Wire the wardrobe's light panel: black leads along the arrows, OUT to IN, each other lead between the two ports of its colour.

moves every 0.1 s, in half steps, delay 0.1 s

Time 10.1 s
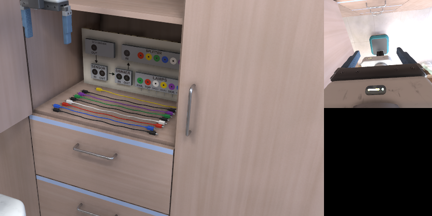C525 R429568493500600501594500467110e399505405

hold
B503500500
B511500500
B521500500
B531500500
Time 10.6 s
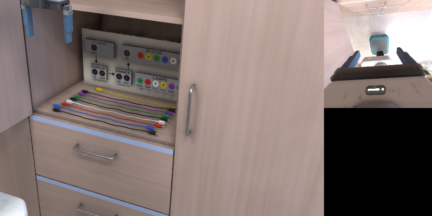C525 R430568495500600501594500467110e400505407

B538500499
B543500499
B546500499
B545500499
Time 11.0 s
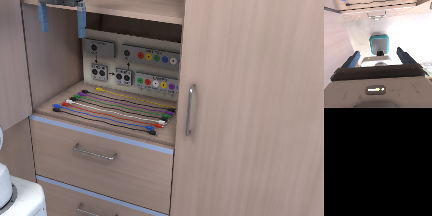C525 R436568511500600501594500467110e405505421

B540500498
B534500498
B525500498
B514500498
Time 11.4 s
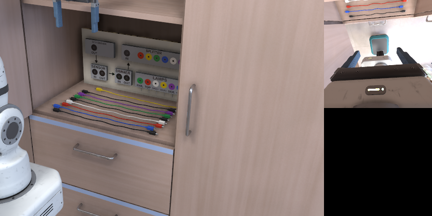C525 R441569526500600501594500467110e411505437

hold
hold
hold
hold
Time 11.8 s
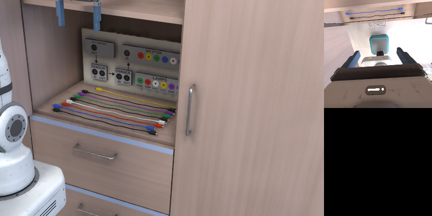C525 R442568528500600501594500467110e412505440

B500500500
R498506499e500508500
R500520500e500520500
R500534500e500534500
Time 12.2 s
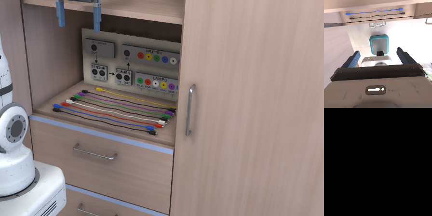C525 R442570528500600501594500467110e412505440

R500546500e500542500
R500552500e500544500
R500550500e500542500
R500542500e500542500
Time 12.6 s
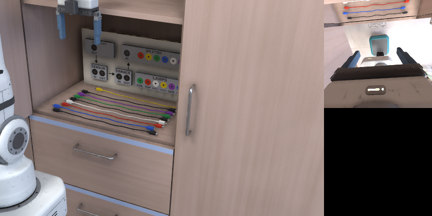C525 R442580528500600501594500467110e412513440

R500542500e500542500
R500542500e500542500
R500540500e500542500
R500538500e500542500
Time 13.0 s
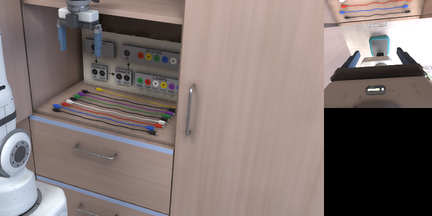C525 R442588528500600501594500467110e412522440

R500540500e500542500
R500542500e500542500
R500538500e500542500
R501526498e498540499
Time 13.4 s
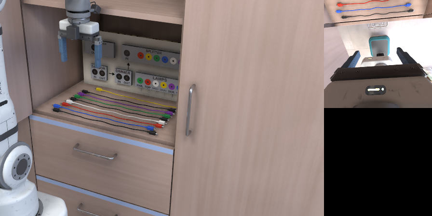C525 R442598528500600501594500467110e412531440

hold
R500502500
hold
hold
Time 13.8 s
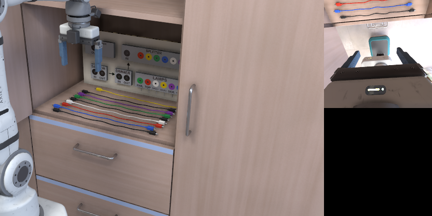C525 R442600528500600501594500467110e412536440

hold
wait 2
R500498500e500508500
Re500516500
Re500522500
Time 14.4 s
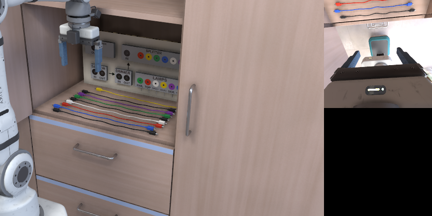C525 R442600528500600501594500467110e412537440

Re500524500
Re500528500
Re500532500
Re501536503
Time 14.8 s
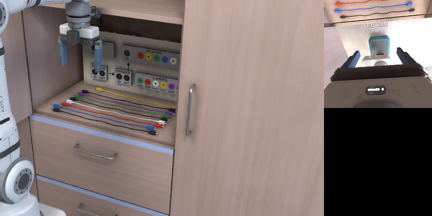C525 R442600528500600501594500467110e412542440

Re501540503
R502498501e502542504
Re501542506
Re503542507
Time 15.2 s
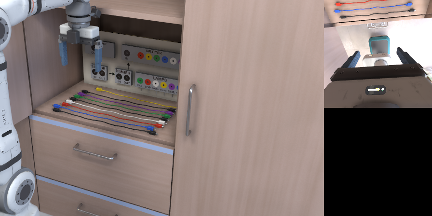C525 R442600528500600501594500467110e412550440

Re503542507
Re503542507
Re503542509
R499502502e503542509
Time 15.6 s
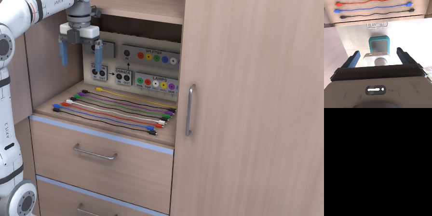C525 R442599528500600501594500467110e412559442

Re505542511
Re505540511
Re503536509
Re503530509
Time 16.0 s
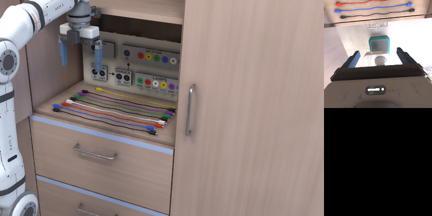C525 R442600528500600501594500467110e413568444

Re503522507
R502502501e503516507
Re502512504
hold
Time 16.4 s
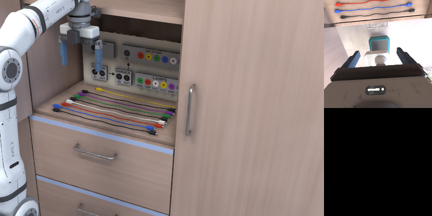C525 R442600528500600501594500467110e413573445

hold
hold
R500500500500500500460
R503498509507500497460
R508496520513500495460
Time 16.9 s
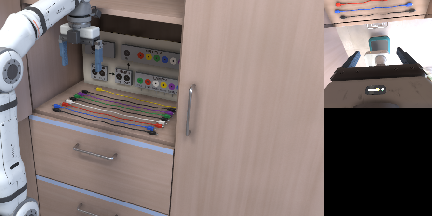C525 R442600528500600501594500467110e414574446

R513494534524500490460
R518492544532500488460
R519490550538500487460
R521490551539500486460
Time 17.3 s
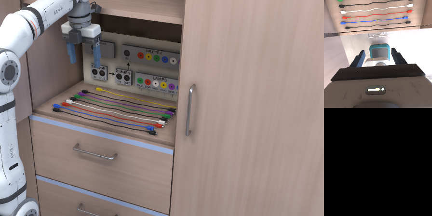C525 R445599535506598517594500467073e413573443

R520490552539500486460
R520490552539500486464
R521490554539500486500
R521490554537502485500
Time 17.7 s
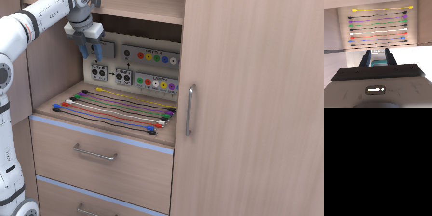C525 R449596546515589543594500467037e411573438

R520490552537502485500
R520490552539500486500
R521488551539500486500
R520490548536500486500
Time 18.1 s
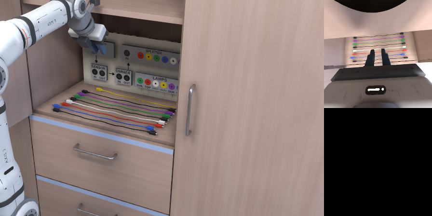C525 R453594557524572565594500466019e409574434

R516494540530500489500
R511496527520500492500
R506496512511500495500
hold
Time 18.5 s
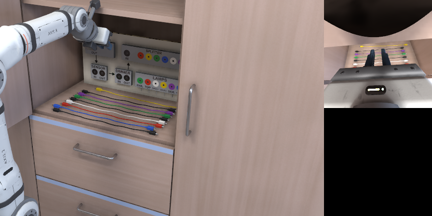C525 R456592566529554579594500466019e409574433

R500500500
hold
R499502502
R495510507499496502500
R491520513497488501500
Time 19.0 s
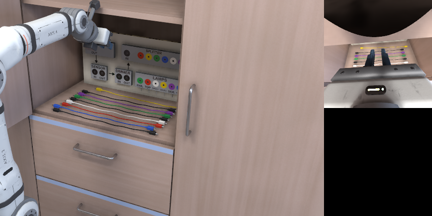C525 R456592566529553580594500466019e409574433

R482538526494478501500
R472552537493470500500
R469562544493464500500
R468566546492462502500
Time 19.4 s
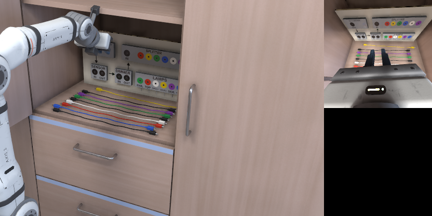C525 R452600571517556581598499480019e410573437

R467568548492460502500
R464568548491460499500
R464566548491460499500
R465566547492460502500
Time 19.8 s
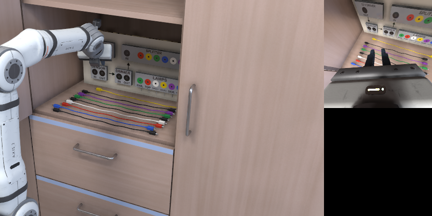C525 R445614581494561579600498508019e415574449

R467564545492462502500
R470558540493466500500
R477542530496474499500
R485528519497484501500
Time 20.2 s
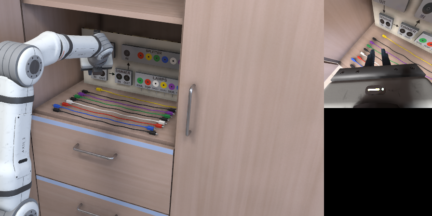C525 R438627591474566571594500535019e421576464

R493512507497492501500
hold
hold
hold
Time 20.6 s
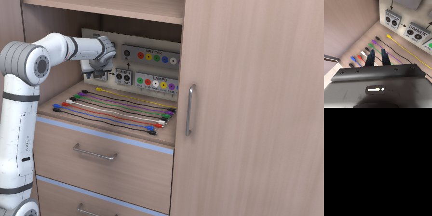C525 R436631594468567567591500542019e422578468

R498504506500496500500
R495510514500488500500
R492520526500478500500
R488528535502470501500
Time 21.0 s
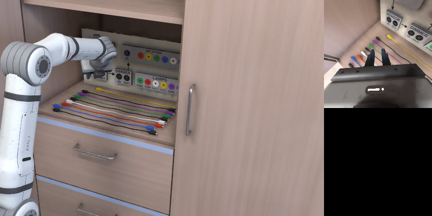C525 R436632595466567566589500546019e423579471

R484534545502464501500
R483536546500462500500
R481536548500460500500
R483536546502460501500
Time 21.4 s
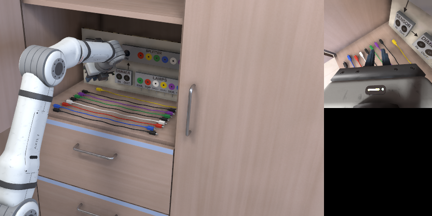C525 R433638602453567557577500563019e429585485

R483536546502460501500
R483536546502460501500
R483534546502462501500
R484532540502468501500
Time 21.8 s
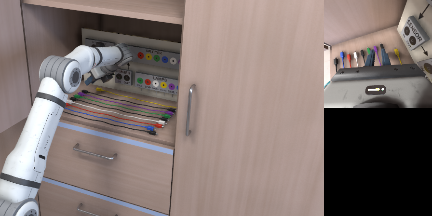C525 R429646613437567539552500585019e435599503

R488522528500476500500
R493512517500484500500
R497506508
hold
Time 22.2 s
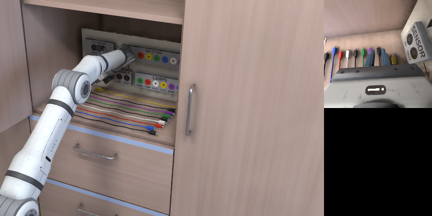C525 R426652620431567526535500594019e437613516

R498498499
hold
R500500500
R494508501
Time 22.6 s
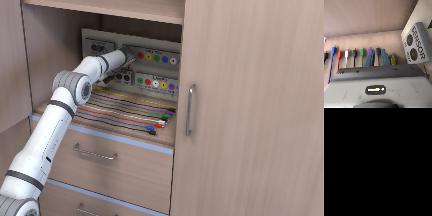C525 R426652620430567526534500594019e438613517

R489518502501498498500
R485528504
R485530504
R488526504
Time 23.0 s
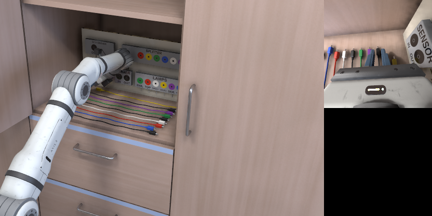C525 R423656621430567526534499594019e437613517

R492516502
hold
R500502500
R500500500502500501481
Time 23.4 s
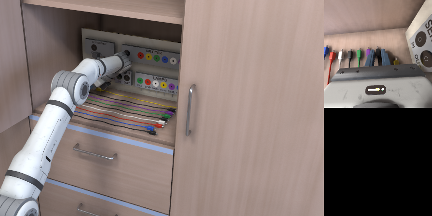C525 R422659621430567526534499594019e436614517

hold
hold
hold
hold
